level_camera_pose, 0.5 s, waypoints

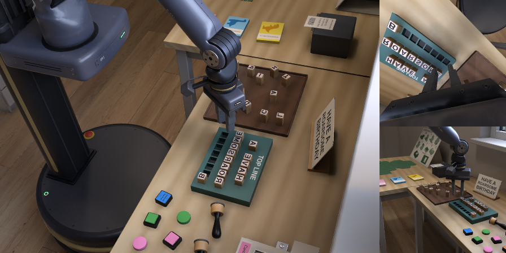R 10 792 771, 1 100 0, -52 1 85, 28. Base. Camera 869, -7 72 69, 99 10 0
R503698443501600500448501585028 B500500500

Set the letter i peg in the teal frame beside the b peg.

R519698476500600500509500600028
